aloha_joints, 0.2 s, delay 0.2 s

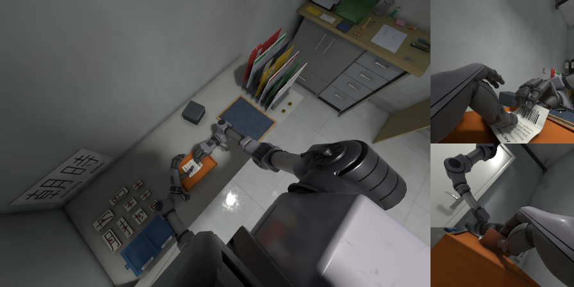R joints 12 10 53 107 -97 -114, 378 -88 101, 5 88 -47, 2 47 88, 0, tips 15 43 123, 21 54 125, 5 54 125, -11 47 121, -29 51 110. L joints -4 -6 75 104 -55 -75, 414 -42 114, 19 -91 -37, -76 11 -64, 74, tips 19 -4 124, 25 -93 125, 5 -93 125, -15 -93 122, -38 -92 108. Torso joints 616. Base. Camera 196 -38 901, 22 -23 -95, -73 -69 0
[-0.073, -0.110, 1.306, 1.815, -0.968, -1.308, 0.77, 0.019, -0.004, 0.124, 0.025, -0.093, 0.125, 0.005, -0.093, 0.125, -0.015, -0.093, 0.122, -0.038, -0.092, 0.108, 0.206, 0.176, 0.929, 1.874, -1.689, -1.994, 0.00, 0.015, 0.043, 0.123, 0.021, 0.054, 0.125, 0.005, 0.054, 0.125, -0.011, 0.047, 0.121, -0.029, 0.051, 0.110, 0.616, 0.000, 0.000, 0.000]

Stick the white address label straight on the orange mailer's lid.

[-0.057, -0.106, 1.258, 1.839, -0.974, -1.350, 0.83, 0.013, 0.002, 0.124, 0.025, -0.093, 0.125, 0.005, -0.093, 0.125, -0.015, -0.093, 0.122, -0.038, -0.092, 0.108, 0.180, 0.175, 0.994, 1.884, -1.676, -1.962, 0.00, 0.015, 0.043, 0.122, 0.021, 0.056, 0.125, 0.005, 0.056, 0.125, -0.011, 0.048, 0.121, -0.029, 0.053, 0.110, 0.616, 0.000, 0.000, 0.000]
